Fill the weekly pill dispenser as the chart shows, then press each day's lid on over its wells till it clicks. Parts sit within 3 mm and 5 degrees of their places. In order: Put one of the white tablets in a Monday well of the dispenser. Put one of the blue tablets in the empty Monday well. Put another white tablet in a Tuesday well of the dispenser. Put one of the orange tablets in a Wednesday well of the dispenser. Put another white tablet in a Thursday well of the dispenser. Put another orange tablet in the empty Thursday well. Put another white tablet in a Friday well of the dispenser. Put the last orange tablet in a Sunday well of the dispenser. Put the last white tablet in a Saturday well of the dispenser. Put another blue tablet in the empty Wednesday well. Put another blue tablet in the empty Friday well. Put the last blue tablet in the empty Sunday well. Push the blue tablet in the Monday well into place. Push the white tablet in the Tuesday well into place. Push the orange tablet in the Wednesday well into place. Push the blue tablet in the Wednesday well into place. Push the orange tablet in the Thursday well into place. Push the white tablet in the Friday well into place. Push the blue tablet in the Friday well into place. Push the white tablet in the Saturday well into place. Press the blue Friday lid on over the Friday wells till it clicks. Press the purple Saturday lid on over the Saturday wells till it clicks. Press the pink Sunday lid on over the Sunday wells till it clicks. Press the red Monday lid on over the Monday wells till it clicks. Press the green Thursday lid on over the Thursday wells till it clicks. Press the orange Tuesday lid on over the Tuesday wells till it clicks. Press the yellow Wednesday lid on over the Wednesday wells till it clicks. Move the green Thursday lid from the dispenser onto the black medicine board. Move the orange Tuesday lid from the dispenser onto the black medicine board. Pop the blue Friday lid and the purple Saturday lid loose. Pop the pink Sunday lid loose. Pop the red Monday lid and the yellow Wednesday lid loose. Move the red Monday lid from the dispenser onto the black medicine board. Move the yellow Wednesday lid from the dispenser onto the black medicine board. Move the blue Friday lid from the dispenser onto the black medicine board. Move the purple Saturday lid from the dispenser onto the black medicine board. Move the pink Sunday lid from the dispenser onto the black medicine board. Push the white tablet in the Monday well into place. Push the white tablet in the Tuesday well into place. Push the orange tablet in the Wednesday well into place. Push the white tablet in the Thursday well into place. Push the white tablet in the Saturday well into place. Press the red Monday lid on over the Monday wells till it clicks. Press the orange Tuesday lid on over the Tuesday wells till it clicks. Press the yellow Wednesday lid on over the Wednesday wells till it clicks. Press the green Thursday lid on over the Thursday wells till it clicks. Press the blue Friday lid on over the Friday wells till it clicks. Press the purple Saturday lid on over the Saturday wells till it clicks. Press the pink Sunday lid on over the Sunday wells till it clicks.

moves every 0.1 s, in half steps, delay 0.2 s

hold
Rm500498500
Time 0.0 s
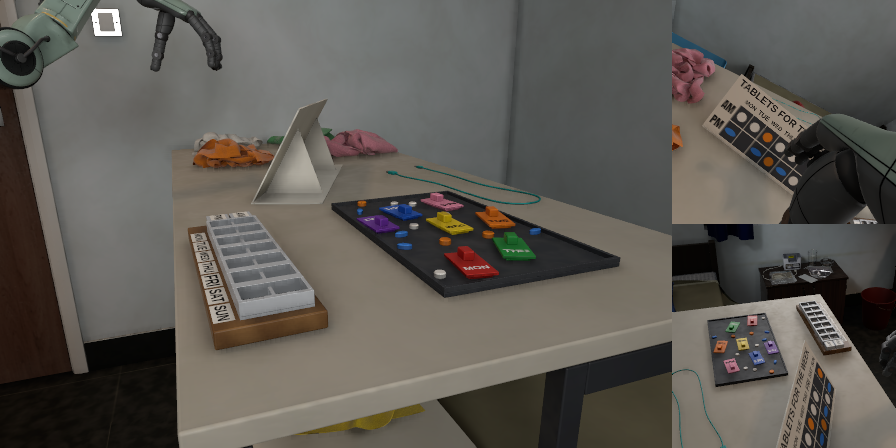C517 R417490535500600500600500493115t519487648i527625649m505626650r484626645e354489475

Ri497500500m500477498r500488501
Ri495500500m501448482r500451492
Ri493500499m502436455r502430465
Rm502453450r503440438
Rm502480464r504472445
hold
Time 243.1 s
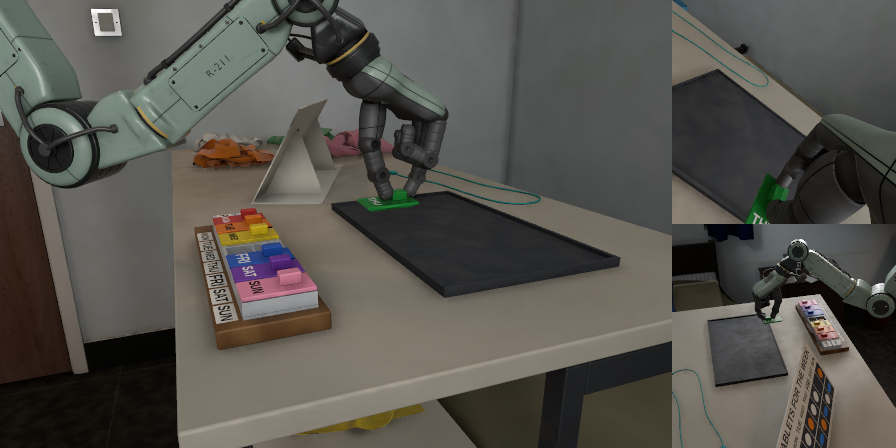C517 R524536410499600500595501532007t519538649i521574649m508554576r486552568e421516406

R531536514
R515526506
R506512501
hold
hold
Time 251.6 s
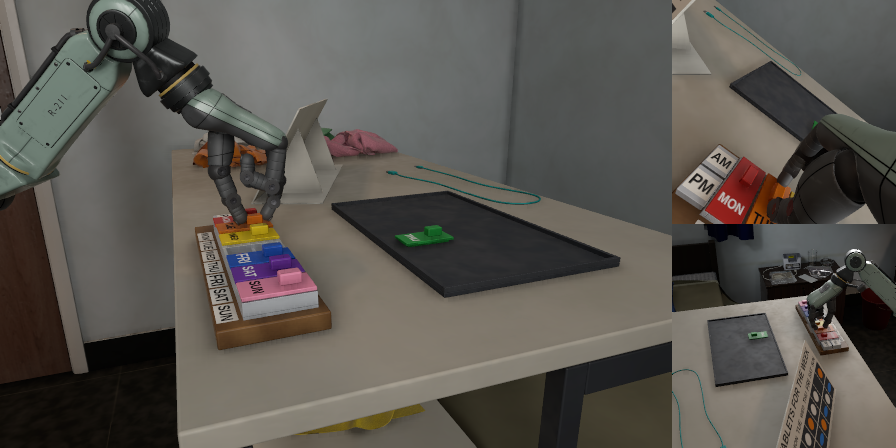C517 R470542410499600500595501532006t519540649i521576649m508554576r486551568e373530412

hold
R503496500
R503494500
R500494500
hold
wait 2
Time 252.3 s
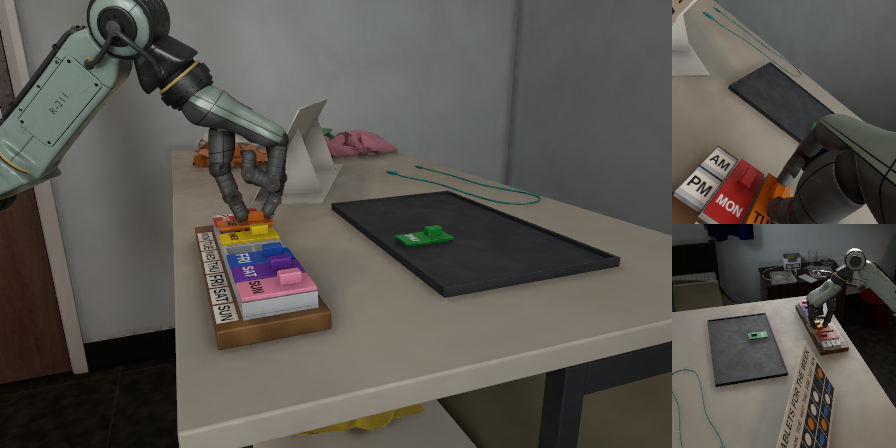C517 R470541410499600500595501532006t519540649i521576650m508554576r486552568e373530412

R500494500
R503484500
R515468506
R531460514
R557464524
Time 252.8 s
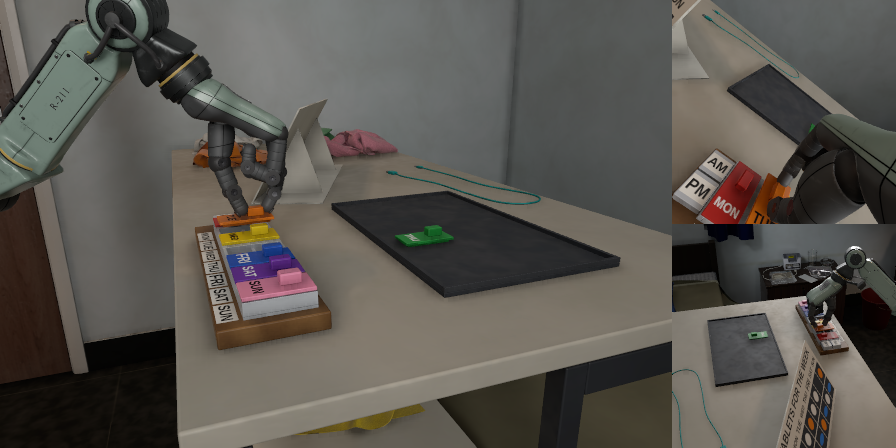C517 R471538411499600500595501532006t519540649i521576650m508554576r486552568e377530411

R579476533
R591490538
R594504539500500497500
R594512539
R592518540
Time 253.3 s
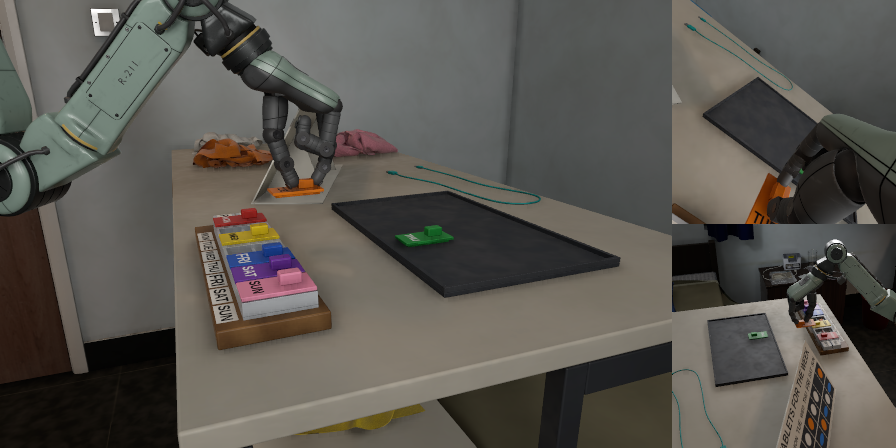C517 R495533420499600500595501532006t519541649i521576650m508554576r486552568e398526410

R591524538
R589530537
R581532533
R569532530
R550528522
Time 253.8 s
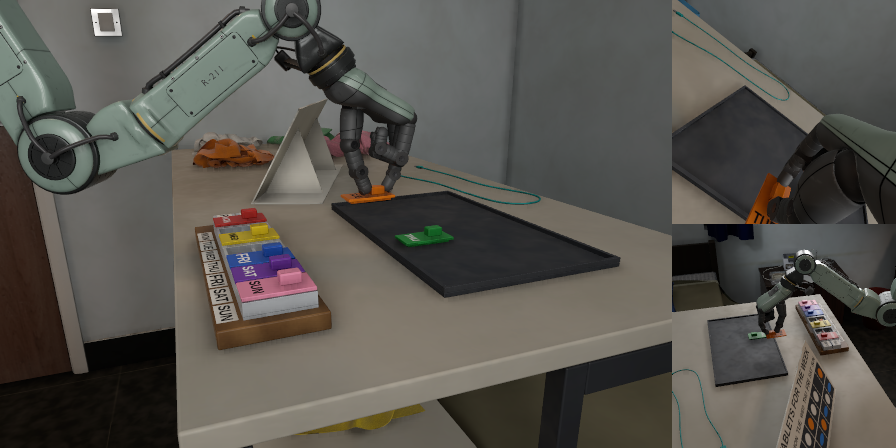C517 R517539429499600500595501532006t519541649i521576650m508554576r486552568e414520414

R533522513
R516512505
hold
hold
R499500498500500497500
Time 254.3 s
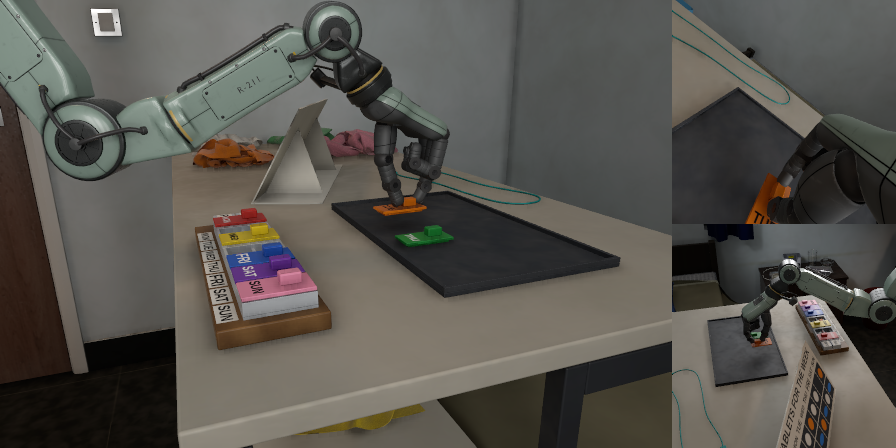C517 R525544433500600500595500532006t519541649i521576650m508554576r486552568e419518415

hold
hold
R500514500500502500500
R500526500
R500524500
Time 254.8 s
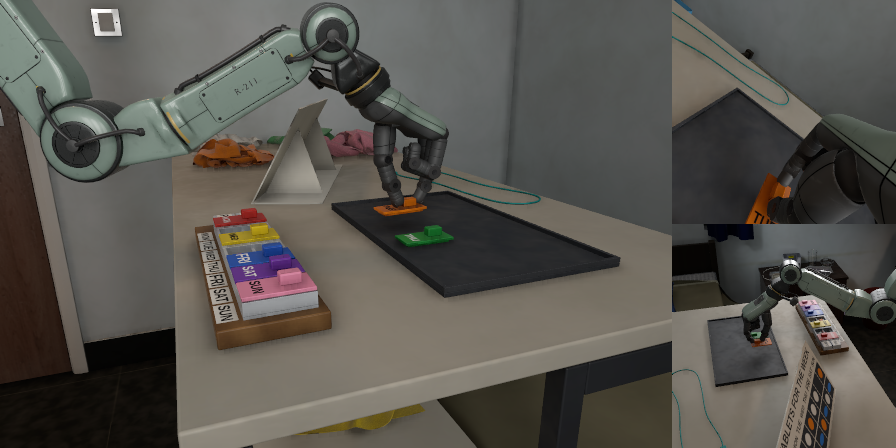C517 R525545433501600500595499532006t519541649i521576650m508554576r486552568e418518415

R500514500
R500510500500500500500
R500506500
hold
hold
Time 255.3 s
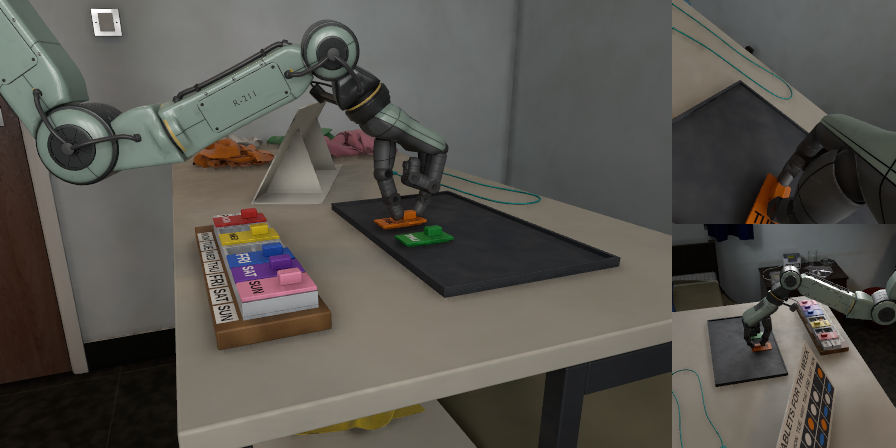C517 R525549433500600500595499531006t519541649i521576650m508554576r486552568e416519415

Rt502512496i502491497
Rt500504499i500497499
Rt500499500i499500500
R500502500i499500500
Rt500499500
Rt500499500i500501500
Rt500497500i500503500
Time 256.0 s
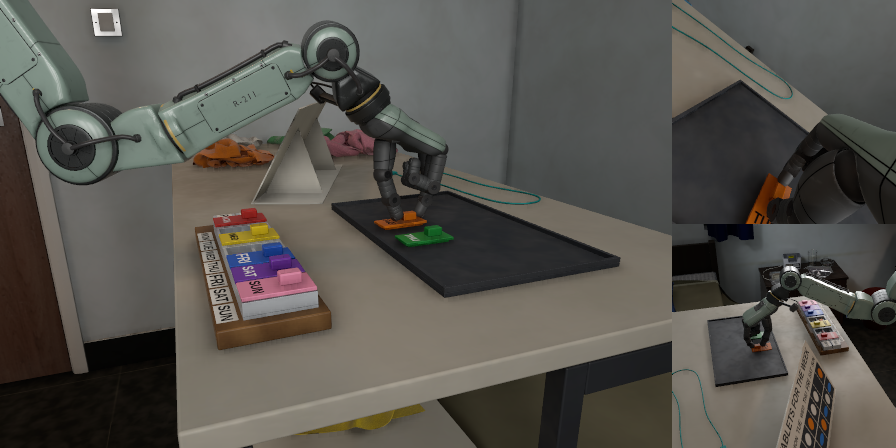C517 R525550433501600500595499531008t519539649i520578650m508554576r486552568e416519415

Rt500492500i499506500m500499503r500499503
Rt501490500m500499507r500499506
Rt501491499i500502500m500500507r500499506
Rt501494499i500499500m500500507r500499507
Rt500499500i500498500m500501504r500499505
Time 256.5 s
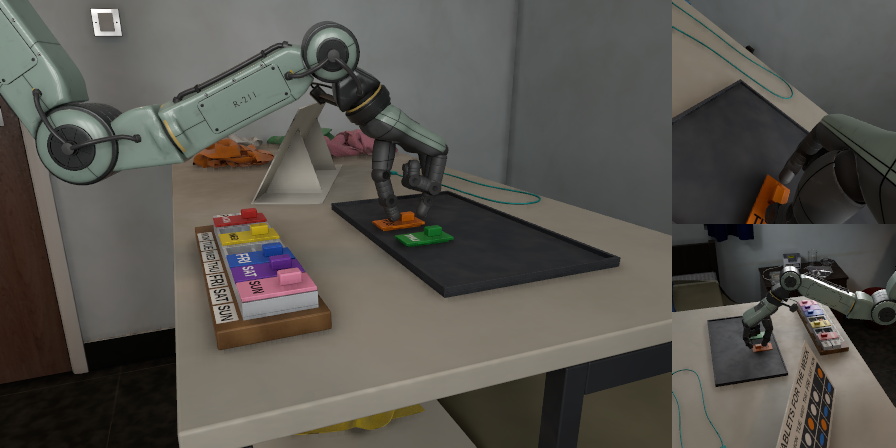C517 R525550433500600500595499531019t519531649i520584650m508553581r487551572e416519415

R500496500t500503500i500498500m500500503r500498505
R500488500m500500503
R498478497
R484470482500504500500m500500502
R470468465500510500500m500500502
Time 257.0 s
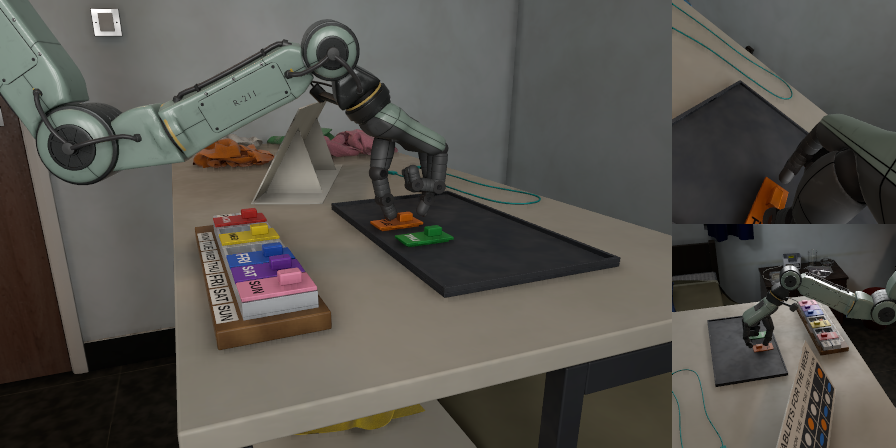C517 R525547432501600500595499531018t520530648i520582650m508553587r487548579e417519415

R454468447501514502500
R444468437500516503500
R440470430498516501500
R438474427500516500500
R435478426501516502500
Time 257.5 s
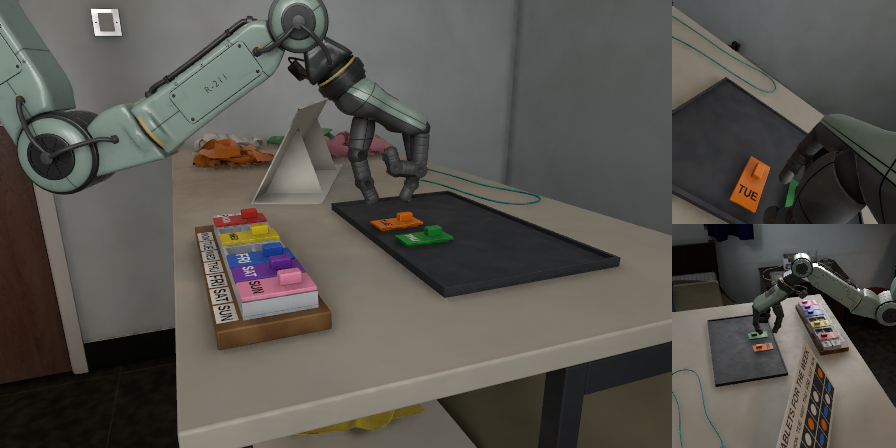C517 R514539420501600500598499520018t520531648i520582650m508553589r487548579e408523411

R435478426500518503500
R437480425498518501500
R437484425498516501500
R437486425500516503500
R437488425500518503500
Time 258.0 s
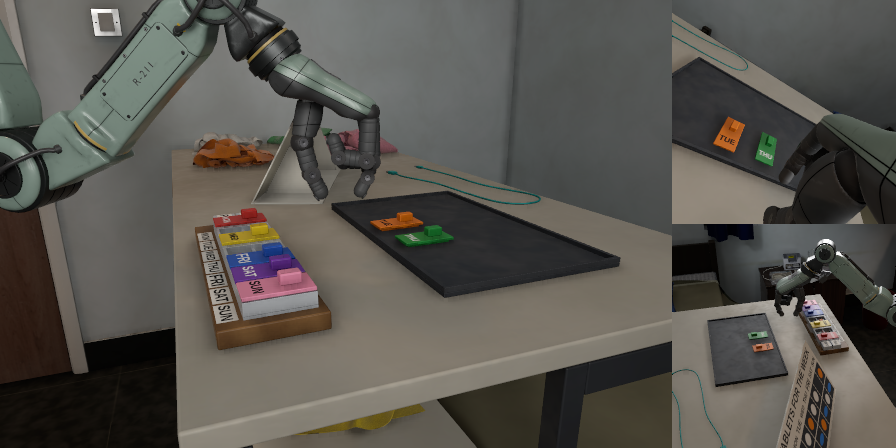C517 R495532397502600501600498503018t520531648i520582650m508553589r487548579e396527407

R442494431498516501500
R449502441498512501500
R463506455498510501500
R475510471498508501500
R488506484
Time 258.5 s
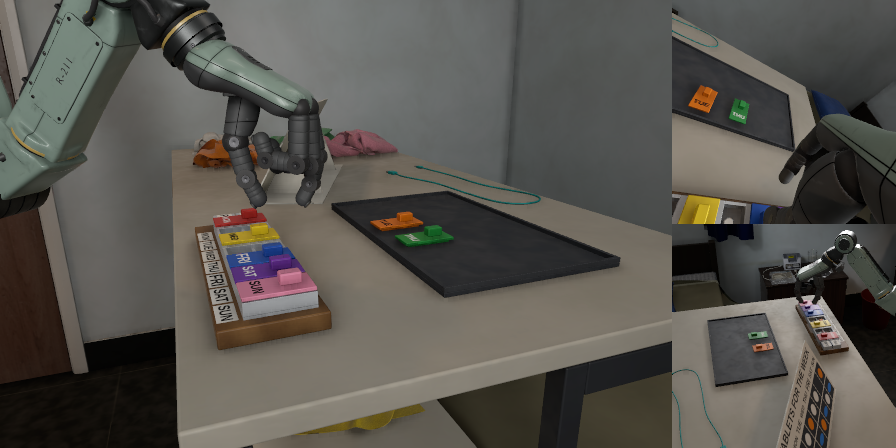C517 R480531381501600501599499490018t520531648i520582650m508553589r487548579e387529405

hold
hold
hold
R502502499500516500500t500495500i500505500
R503502498500532500500t500491500i500508500
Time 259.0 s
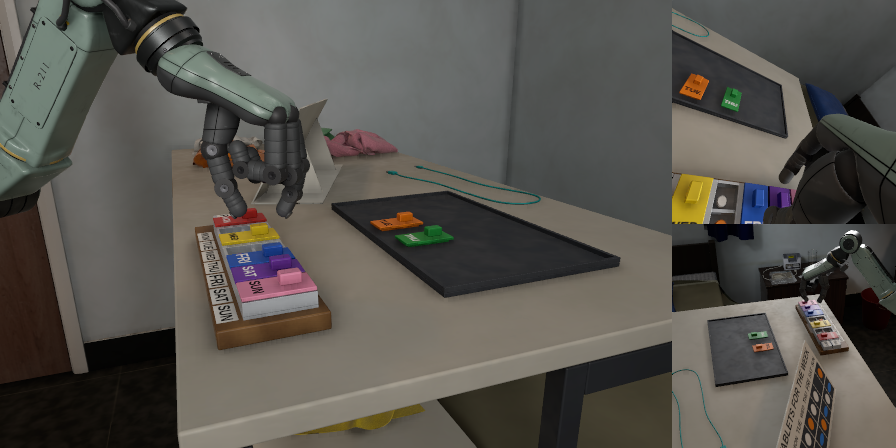C517 R478532379501600500599499487018t520531648i520582650m508553589r487548579e386529405

R503504498500536500500t500489500i500511500
R505504496500536500500t500489500i499511500
R505504496500536500500t500491500i499509500
R505504496500536500500
R503504498498536501500i500502500
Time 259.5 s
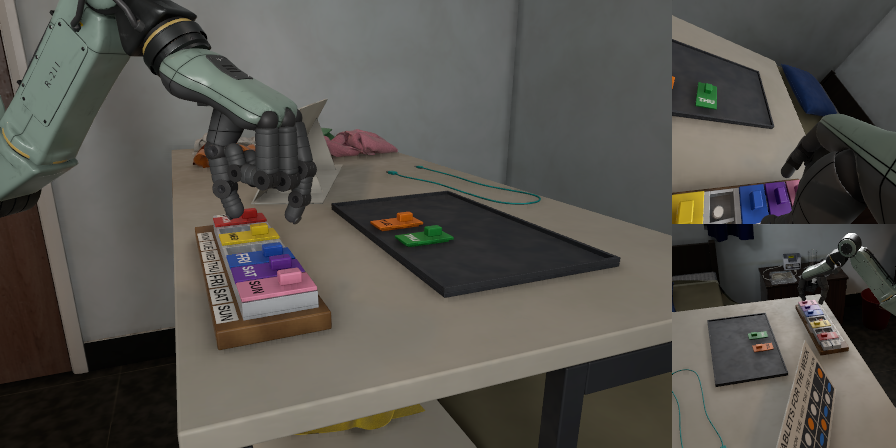C517 R479533378501600500590499456039t520517648i519596650m508553589r487548579e385529408

R503504498498536501500
R503504498500536500500
R504504495500536500500
R504506495500536500500
R503506498500536500500
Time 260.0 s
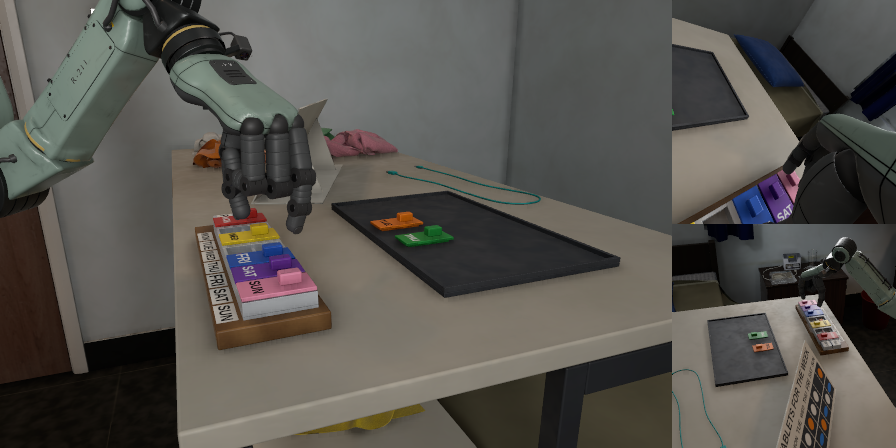C517 R480534377501600500572499430043t520514648i519598650m508553589r487548579e388529409

R503504498498536501500
R503504498498534501500
R503506498500534500500
R505504496500534500500
R503502498500520500500
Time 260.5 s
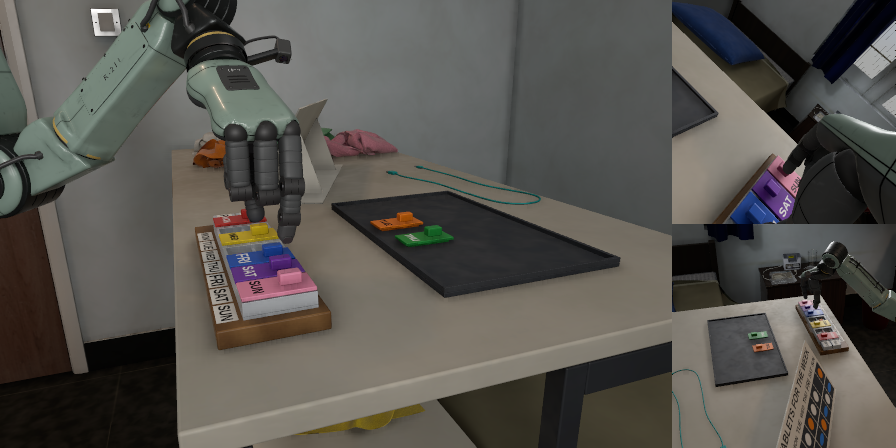C517 R481536376501600500540499409043t520514648i519598650m508553589r487548579e394527410

hold
hold
R500512500501500502500
R501526502
R501530502500500503500
